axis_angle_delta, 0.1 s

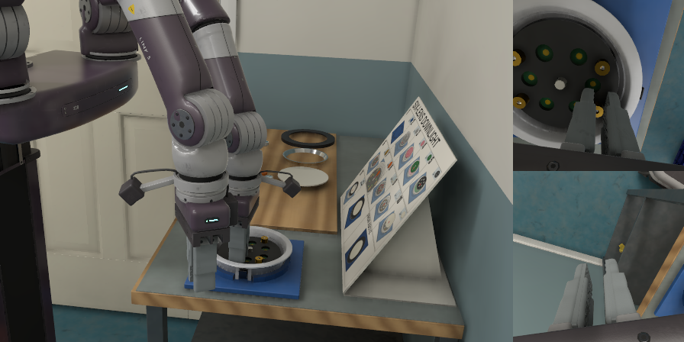R 474 -321 138, 1 0 -100, -60 80 0, 17. L 455 -90 51, -1 1 -100, 7 -100 -1, 13. Base. Camera 718 -951 553, -25 90 -36, 96 28 4

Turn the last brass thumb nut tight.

right position: 0.0 0.0 0.0
left position: 0.0 -0.2 0.0; rotation: 0.00 0.01 -1.00 11.4; gripper: 0.7
base: 0.0 0.0 0.0
